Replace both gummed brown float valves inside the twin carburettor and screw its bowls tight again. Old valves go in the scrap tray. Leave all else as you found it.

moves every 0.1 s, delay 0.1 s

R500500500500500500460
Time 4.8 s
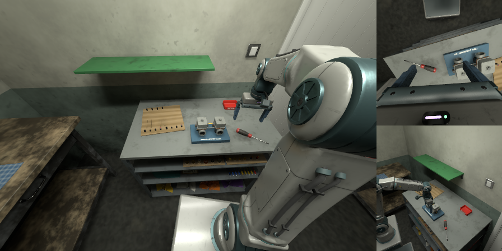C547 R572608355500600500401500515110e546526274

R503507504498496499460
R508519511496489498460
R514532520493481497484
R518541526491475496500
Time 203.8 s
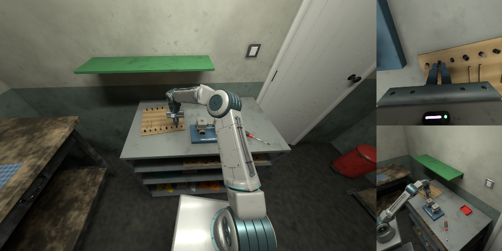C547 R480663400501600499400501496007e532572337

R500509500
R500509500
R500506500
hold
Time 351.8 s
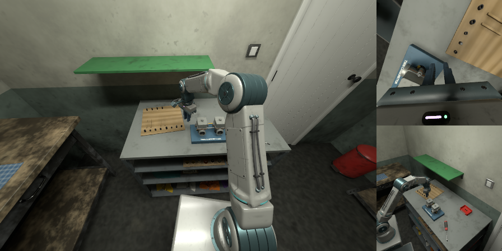C547 R498643392499600499431500573018e534549319

R472521514501461500500
R474521513500461500500
R476523513500461500500
R481524510501470500500
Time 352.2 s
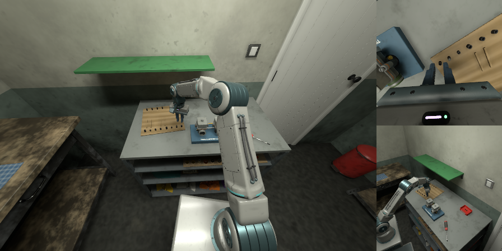C547 R486652398500600499403501524018e530560329

R488524506501485500500
R495519502
hold
R500502500500500501500
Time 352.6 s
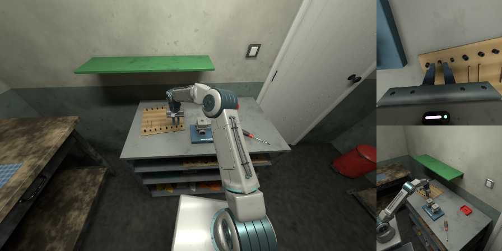C547 R480662400501600500400501496018e527569334

hold
R500500500500500500500
R500501500
R500504500
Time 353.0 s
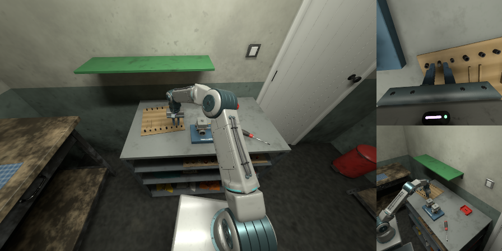C547 R480663400500600500400500495018e527569334

R501507500
R500509500
R500507500e502505503
R500504500
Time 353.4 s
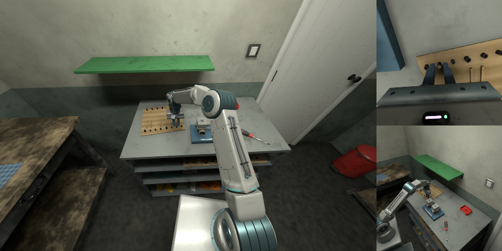C547 R480665400500600500400500496018e527570335

hold
hold
R500500500500500500482
hold
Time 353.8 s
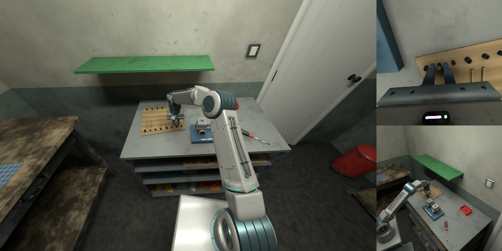C547 R480666401500600500400500496018e527571335

hold
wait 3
R500496500
R500491500
R500487500
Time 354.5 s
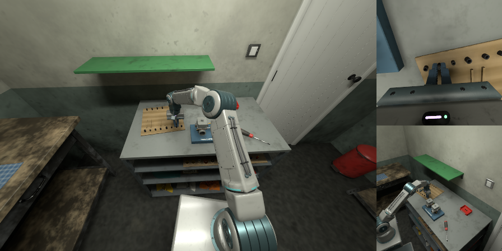C547 R480666400500600500400500496007e527571335

R500483500
R500475500
R501467500
R500455500
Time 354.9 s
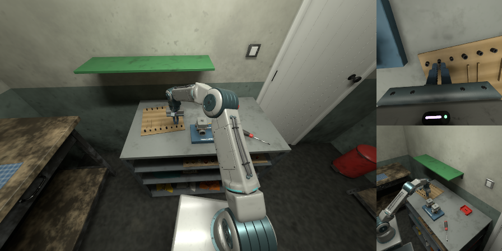C547 R480656401500600500400500496007e528566332

R501446499
R505443498
R512447496500498500500
R520461495500486500500
